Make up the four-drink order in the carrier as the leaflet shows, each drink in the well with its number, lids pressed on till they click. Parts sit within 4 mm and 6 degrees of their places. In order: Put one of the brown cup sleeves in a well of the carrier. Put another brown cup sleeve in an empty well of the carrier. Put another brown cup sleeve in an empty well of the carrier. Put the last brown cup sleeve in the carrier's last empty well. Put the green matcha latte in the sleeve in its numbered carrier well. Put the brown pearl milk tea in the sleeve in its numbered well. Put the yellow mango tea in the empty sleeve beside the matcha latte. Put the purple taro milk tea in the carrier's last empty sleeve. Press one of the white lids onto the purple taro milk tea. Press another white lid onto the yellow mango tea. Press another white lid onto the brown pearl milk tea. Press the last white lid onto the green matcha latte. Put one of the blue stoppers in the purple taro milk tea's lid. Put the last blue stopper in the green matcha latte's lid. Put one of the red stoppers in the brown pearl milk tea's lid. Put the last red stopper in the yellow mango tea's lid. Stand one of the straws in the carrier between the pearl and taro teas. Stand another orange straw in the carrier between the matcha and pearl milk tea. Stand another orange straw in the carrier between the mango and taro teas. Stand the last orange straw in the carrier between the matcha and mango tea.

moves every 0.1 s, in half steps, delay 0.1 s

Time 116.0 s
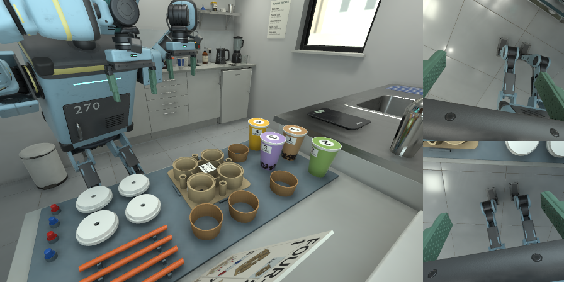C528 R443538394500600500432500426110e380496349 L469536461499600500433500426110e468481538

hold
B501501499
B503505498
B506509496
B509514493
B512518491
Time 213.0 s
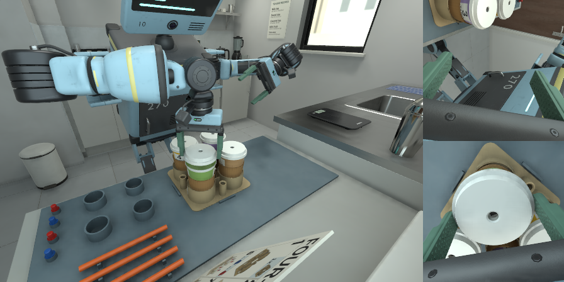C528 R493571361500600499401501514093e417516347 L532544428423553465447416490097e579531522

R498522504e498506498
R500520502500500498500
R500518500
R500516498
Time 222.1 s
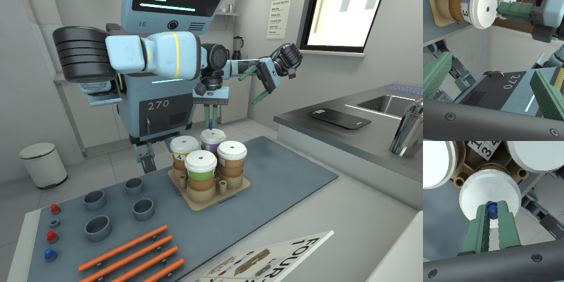C528 R501565399500600500401500514012e436508357 L532544428423553465447416490097e579532521

hold
hold
R498510502498500500500
R498518504
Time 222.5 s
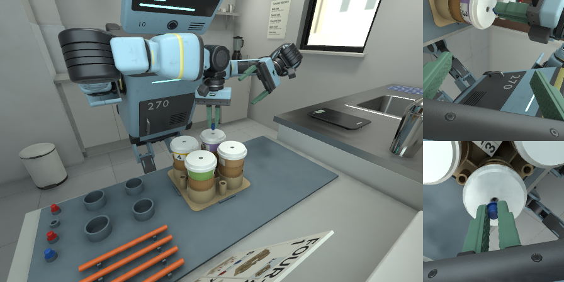C528 R502566400501600500401501514012e437509357 L532544428423553465447416490097e579532521

R498520502
R500518500
R500516500
R500514500
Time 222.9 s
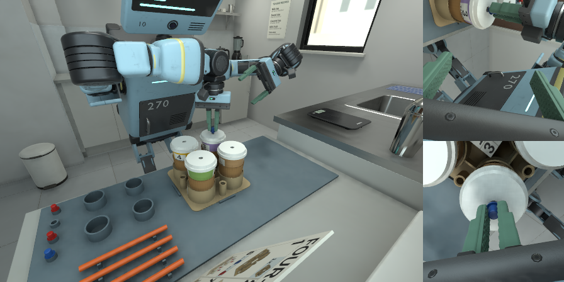C528 R502569400501600499401501514012e438510357 L532544428423553465447416490097e579532521

R500510500
hold
R500502500
hold
R500502500500500500510
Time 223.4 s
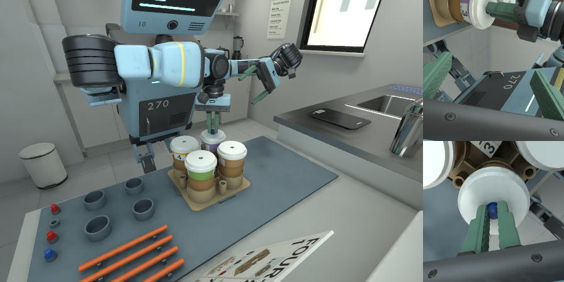C528 R502571400501600499401501514012e438511357 L532544428423553465447416490097e579532521

hold
hold
hold
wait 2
R493472493
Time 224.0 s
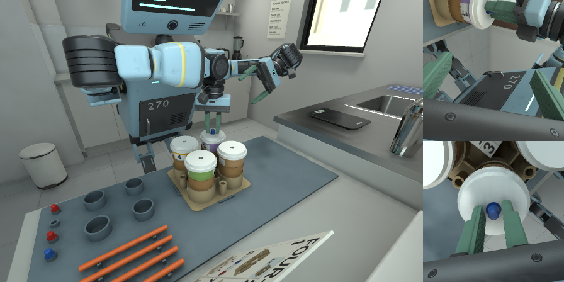C528 R502572400501600499401501514022e438511357 L532544428423553465447416490097e579532521

R482450482498500500510
R458458460
R434484438e418494463
R421506427502500500500e404508459
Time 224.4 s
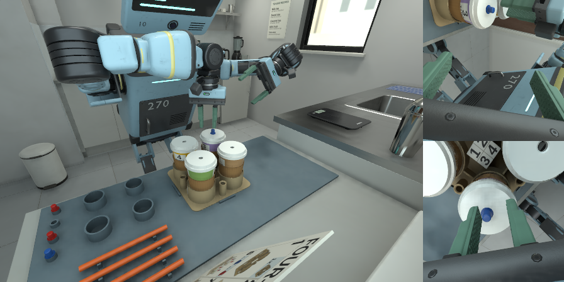C528 R495564394501600498401501514032e432508355 L532544428423553465447416490097e579532521

R419516425e400516463
R421518425e399520469
R423520427e399520477
R421520425
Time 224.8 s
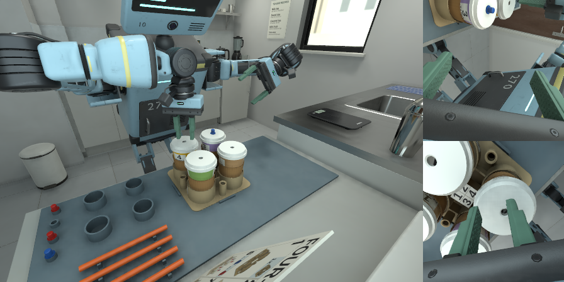C528 R478567378501600499401502514032e410511347 L532543428423553465447416490097e579532521

R421520425
R421518425
R421518425500500502500
R421520425e409520512
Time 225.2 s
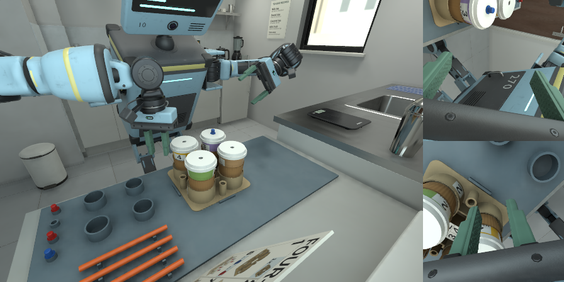C528 R463571364501600499401502514032e388517344 L532543428423553465447416490097e579532521

R421520425e413516518 Le500494500
R423518425500500500500
R423518425
R421520425
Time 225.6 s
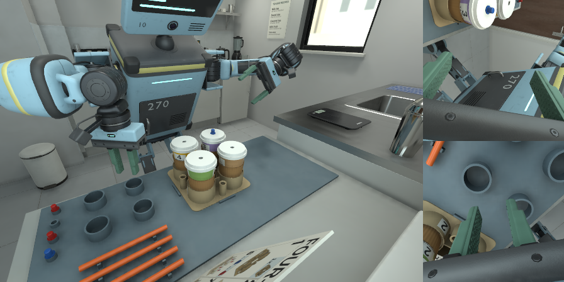C528 R444576345501600500401501514032e368522348 L532543428423553465447416490097e579531522

R421520425
R421520425
R423518425e454512522
R425520427e462508522
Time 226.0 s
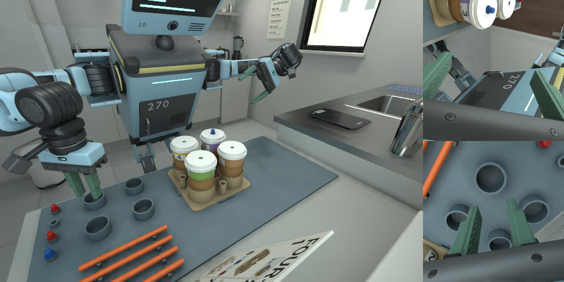C528 R427580329501600500401501514032e354527354 L532544428423553465447416490097e579531522

R430522432500500500500e472508519
R443532447
R460542461
R476550478
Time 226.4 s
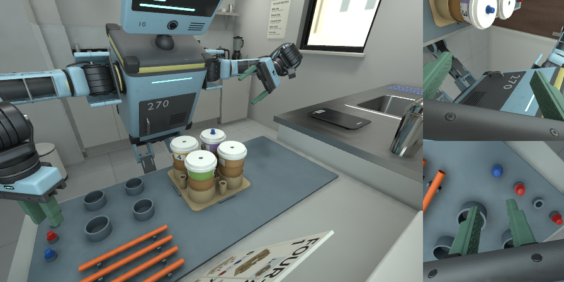C528 R413586316501600500401501514032e348529358 L532544428423553465447416490097e579531522

R487548489
R496530496
hold
hold
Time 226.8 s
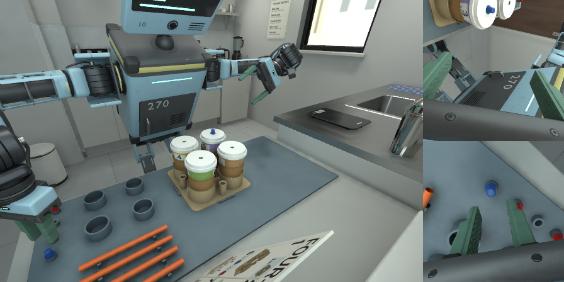C528 R411594314501600500401501514032e347531358 L532544428423553465447416490097e579531522

hold
R499520490
R499538484
R499546486
R499540492
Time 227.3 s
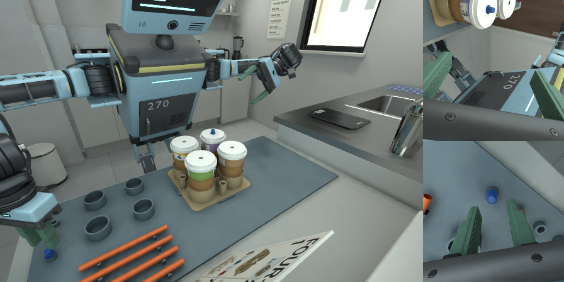C528 R410598312501600500401501514032e348532357 L532544428423553465447416490097e579531522

R500524498
R500508500
hold
R500500500498500500475
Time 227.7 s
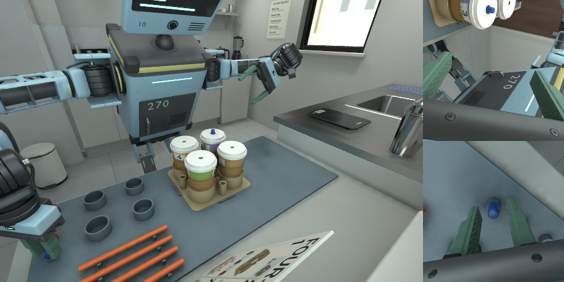C528 R410603311501600500401501514032e349534357 L532544428423553465447416490097e579531522

hold
hold
hold
hold
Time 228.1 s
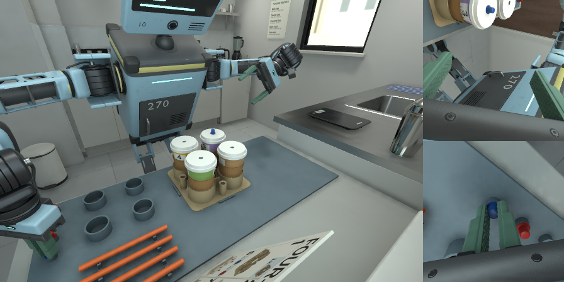C528 R410603311501600499401501514012e349534357 L532544428423553465447416490097e579531522

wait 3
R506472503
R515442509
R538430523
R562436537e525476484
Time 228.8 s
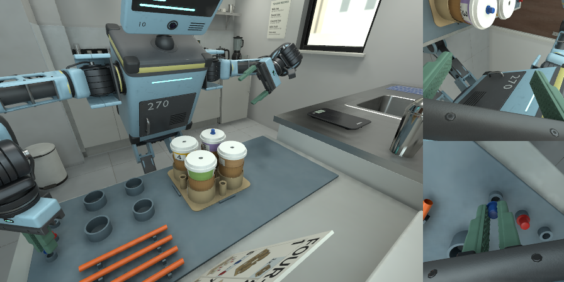C528 R412597312501600499401501514012e349532357 L532544427423553465447416490097e579531522

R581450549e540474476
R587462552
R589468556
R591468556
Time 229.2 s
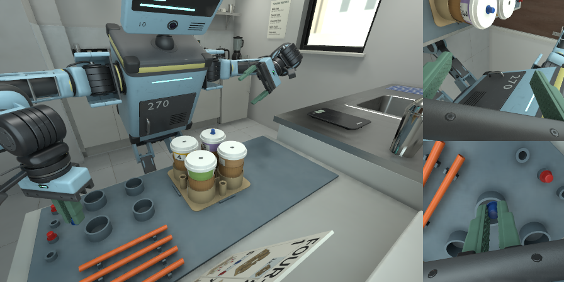C528 R428586321501600499401501514009e356528353 L532544428423553465447416490097e579531522

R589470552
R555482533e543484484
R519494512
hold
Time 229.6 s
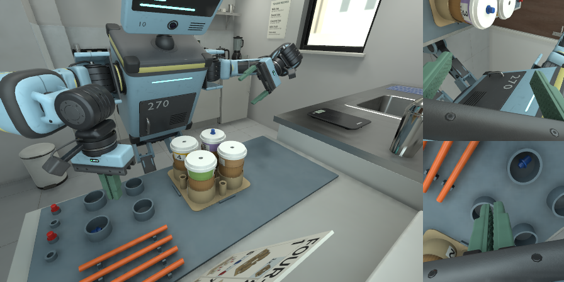C528 R445580332500600499401501513003e368525347 L532544428423553465447416490097e579531522

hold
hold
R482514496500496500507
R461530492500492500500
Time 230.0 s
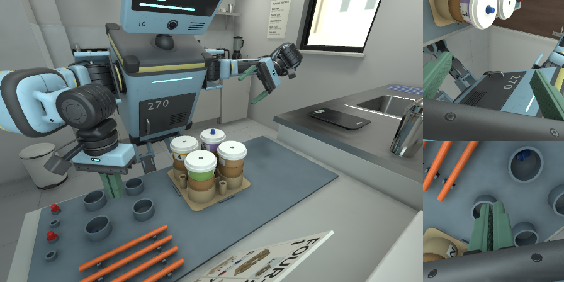C528 R445580332501600499401501514003e368524348 L532544428423553465447416490097e579531522

R447542489500488500500
R445546489500486500500
R453544490500488500500
R465542493502492500500
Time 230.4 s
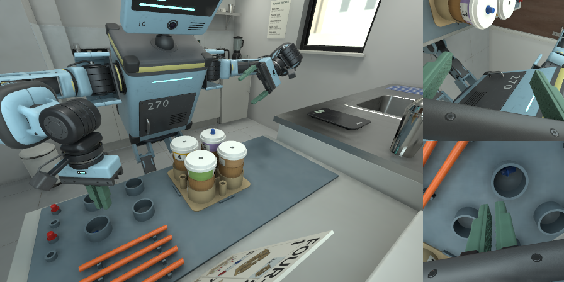C528 R435588330501600499400501506011e360528351 L532544428423553465447416490097e579531522

R480540496
R490536499500498500500
R496522500
hold
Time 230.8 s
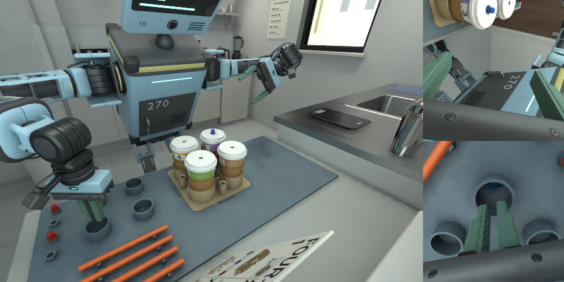C528 R430597329501600500400501502010e356531352 L532544428423553465447416490097e579531522

hold
hold
R502508498
R502518498
R500526498
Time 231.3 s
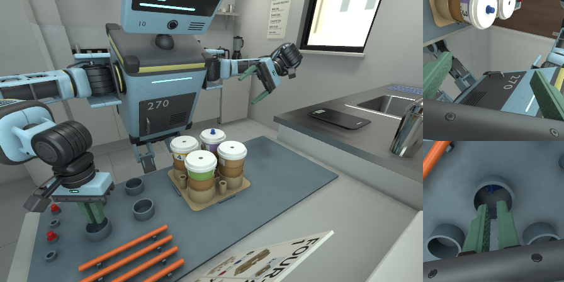C528 R429598328501600499400501501010e356532352 L532544428423553465447416490097e579531522

R500528500
R500530500
R500530500
R500518500
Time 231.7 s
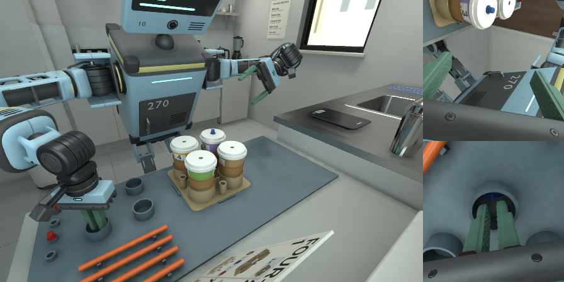C528 R430604328501600500400501501010e357534352 L532544428423553465447416490097e579531522

R500506500e500494500
hold
hold
hold
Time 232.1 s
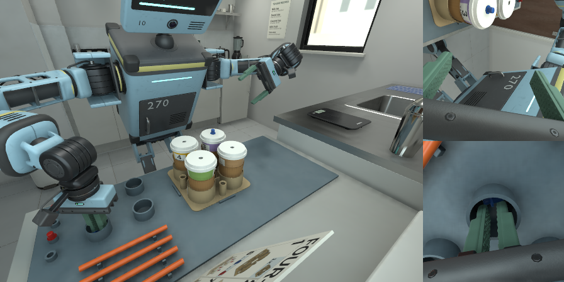C528 R430606328501600499400501501010e358534352 L532543428423553465447416490097e579531522

R500500498500500500497
hold
hold
R500500500500500500497
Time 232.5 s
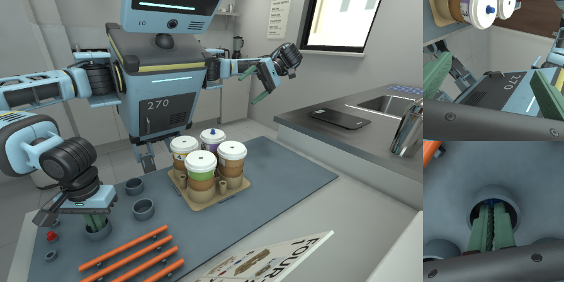C528 R430607328501600500400501501005e358534352 L532544428423553465447416490097e579531522

hold
hold
hold
hold
R500492502
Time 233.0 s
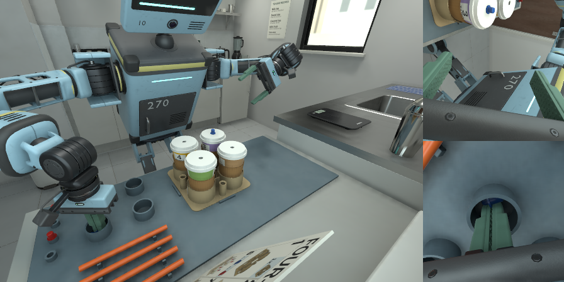C528 R430606328501600500400501501001e358534352 L532544428423553465447416490097e579531522

R498480504
R500466504
R500460502
R502458500
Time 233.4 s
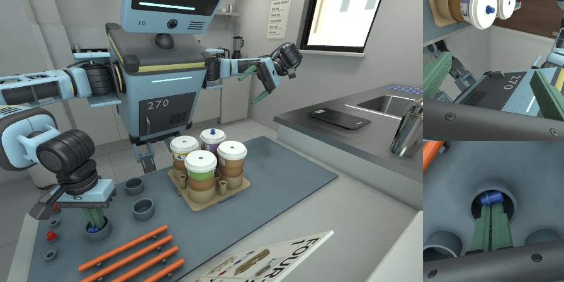C528 R429601329501600499400501501001e357533352 L532544428423553465447416490097e579531522

R500460498
R500476500
hold
R500500500
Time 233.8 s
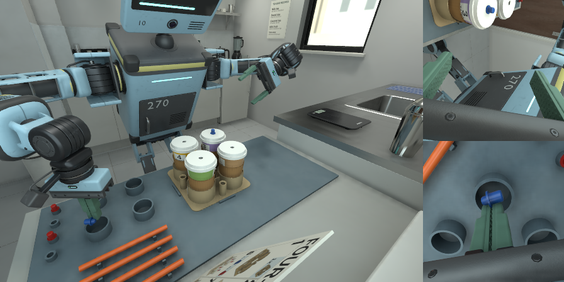C528 R430595329501600500400501501001e356531353 L532544428423553465447416490097e579531522

hold
R500500500500504500500
R505500506500516500500
R509500513500530500500
R511502515500536500500
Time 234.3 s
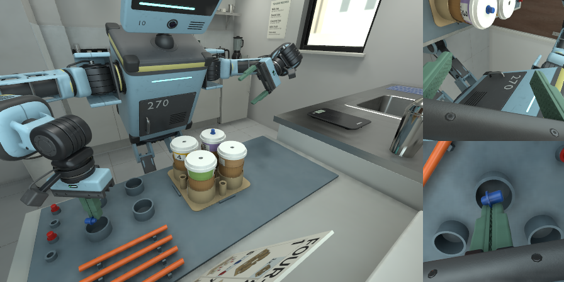C528 R430595330501600500400501510001e356531353 L532544428423553465447416490097e579531522

R509502515500536500500
R509502515500536500500
R511502515500538500500e510494495
R511502515500538500500
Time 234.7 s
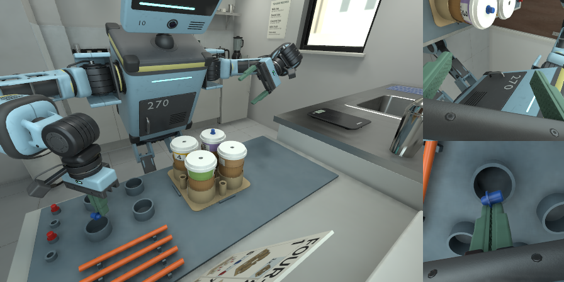C528 R432595332501600499406501533001e357531352 L532544428423553465447416490097e579531522

R509500515500536500500
R509500515500536500500
R509502515502536500500
R511502515502538500500
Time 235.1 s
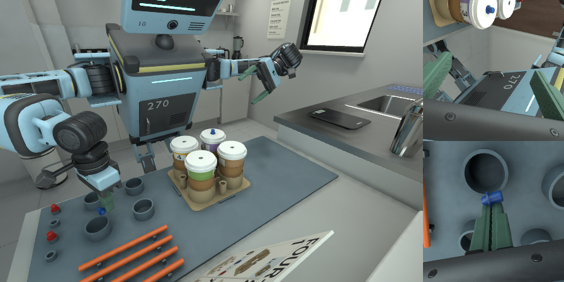C528 R435595336501600499420501560001e359531351 L532543428423553465447416490097e579531522

R511502515500538500500
R509500515500536500500
R509502513500536500500
R507504511500536500500e506496497
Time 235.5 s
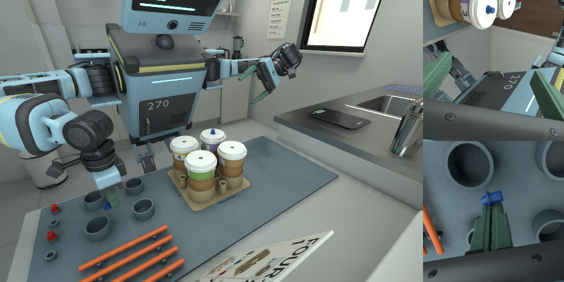C528 R437596339501600500440501580001e360531350 L532544428423553465447416490097e579531522

R507506509500536500500e506498497
R507518509500532500500e506504497
R507532509500528500500e510508495
R505536506500522500500
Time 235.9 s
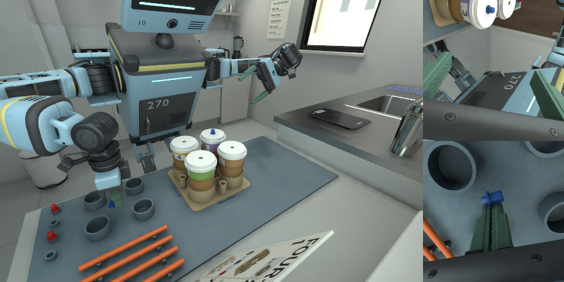C528 R438599341501600500462501592001e362531350 L532543428423553465447416490097e579530522

R500534504500514500500
R500526500500508500507
R500522500500502500523
R500514500
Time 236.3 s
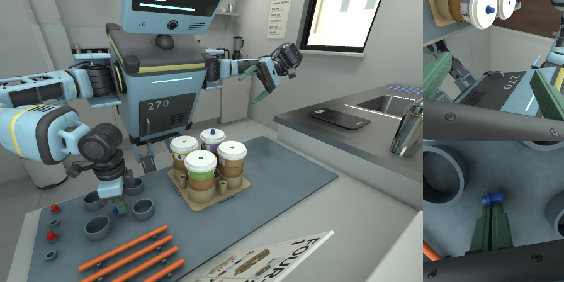C528 R439605342500600500471501596008e363533349 L532543428423553465447416490097e579531522

hold
hold
hold
hold
